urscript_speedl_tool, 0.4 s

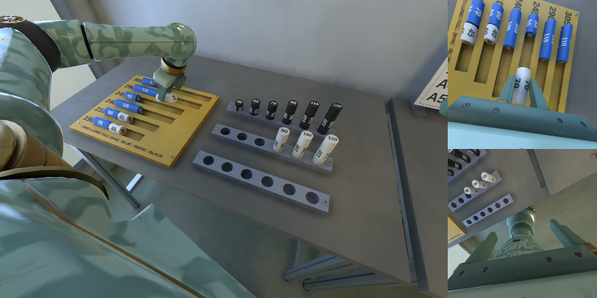R 272 116 111, 0 100 0, 79 0 -61, 110. L -200 389 539, -44 88 19, 40 0 92, 29. Base. Head 38 52. Camera 470, 0 79 62, 100 0 0

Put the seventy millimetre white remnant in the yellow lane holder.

speedl(in_tool([0.000, 0.000, 0.000, 0.00, 0.00, 0.00]), a=5) # right
rq_move(0) # right
speedl(in_tool([0.111, 0.008, 0.096, 0.00, 0.58, 0.00]), a=5) # left
rq_move(255) # left
set_base([0.000, 0.000, 0.000])
set_head([0.00, 0.00])
